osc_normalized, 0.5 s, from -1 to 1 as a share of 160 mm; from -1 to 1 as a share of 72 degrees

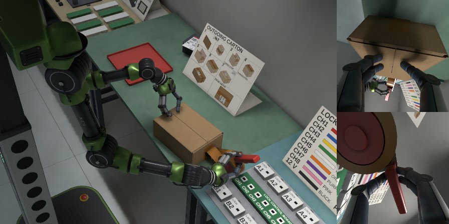R 611 -509 154, 99 14 4, -11 53 84, 16, tips 0 -18 146, 12 13 146, -12 17 146. L 564 -110 124, -3 -57 -82, 99 12 -12, 36, tips 0 25 144, 12 -30 146, -12 -27 146. Base. Camera -267 -1311 1513, 40 60 -69, 84 -55 1

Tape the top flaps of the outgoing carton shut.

[-0.031, 0.226, 0.514, -0.220, -0.036, -0.001, 0.99, 0.000, 0.000, 0.000, 0.000, 0.000, 0.000, 0.000, 0.000, 0.000, 0.000, 0.000, 0.000, 0.000, 0.000, 0.000, 0.38, 0.000, 0.000, 0.000, 0.000, 0.000, 0.000, 0.000, 0.000, 0.000, 0.000, 0.000, 0.000]
